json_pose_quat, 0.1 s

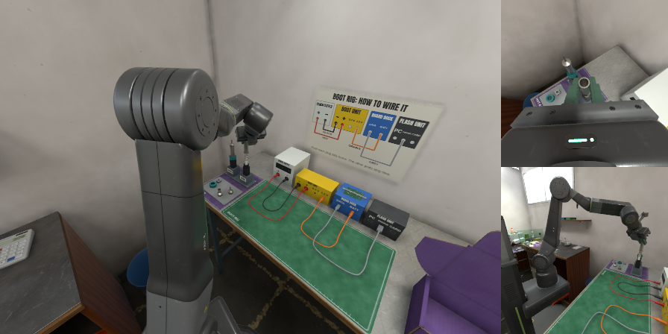R 501 -469 230, 68 -24 -69, -34 -94 0, 19. Base. Head -36 34. Camera -98 -54 587, 67 -49 -56, -59 -81 0
{"arm": {"position": [0.501, -0.469, 0.230], "rotation": [0.066, 0.905, -0.157, 0.389], "gripper": 0.019}, "base": [0.000, 0.000, 0.000], "head": [-0.633, 0.596]}

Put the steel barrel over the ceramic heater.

{"arm": {"position": [0.502, -0.469, 0.220], "gripper": 0.000}}
